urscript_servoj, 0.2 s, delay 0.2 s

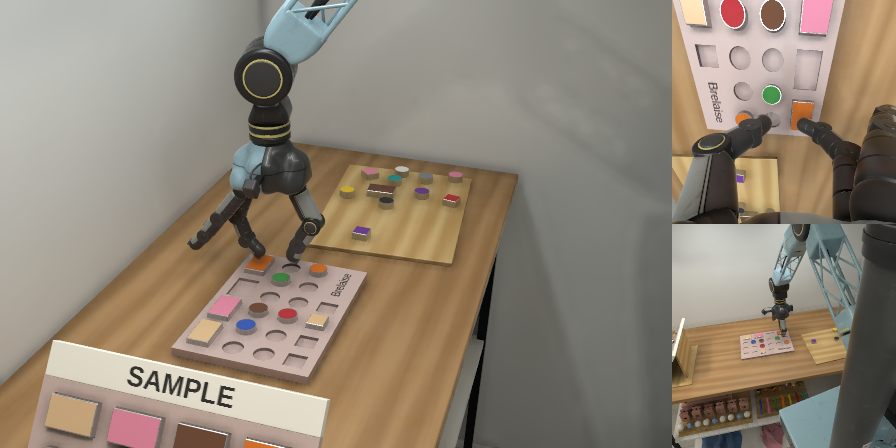R joints 4 48 3 95 -3 39 13, 760 -13 53, -4 1 -100, 98 -21 -4, 34, tips 0 -29 175, 30 119 162, 0 28 177, -30 121 161. Torso joints 533. Camera 584 1146 694, 7 -89 -46, -100 -9 3
servoj([0.0651, 0.8439, 0.0607, 1.6562, -0.0594, 0.6867, 0.2336])
rq_move(199)
set_thumb([0.000, -0.029, 0.175])
set_index([0.030, 0.119, 0.162])
set_middle([0.000, 0.028, 0.177])
set_ring([-0.030, 0.121, 0.161])
set_torso([0.533])

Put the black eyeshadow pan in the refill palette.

servoj([0.1687, 0.7654, 0.0628, 1.8018, -0.0762, 0.5764, 0.2101])
rq_move(198)
set_thumb([0.000, -0.029, 0.176])
set_index([0.030, 0.122, 0.160])
set_middle([0.000, 0.028, 0.178])
set_ring([-0.030, 0.121, 0.160])
